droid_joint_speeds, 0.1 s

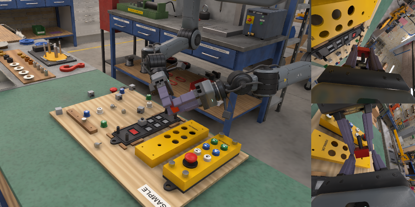R joints -4 -4 2 95 -54 -29 117, 494 -26 139, 55 71 -43, 62 0 79, 50. L joints -2 15 -22 100 -34 -21 -47, 481 1 149, 56 -71 -43, 62 0 79, 35. Torso joints 601. Base. Camera 1164 383 565, -73 -50 -47, -59 81 5

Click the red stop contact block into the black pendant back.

[-0.11, 0.16, 0.12, 0.38, -0.27, -0.16, 0.33, 0.47, -0.06, 0.19, 0.10, 0.25, -0.19, -0.19, 0.25, 0.74, 0.000, 0.000, 0.000, 0.00]
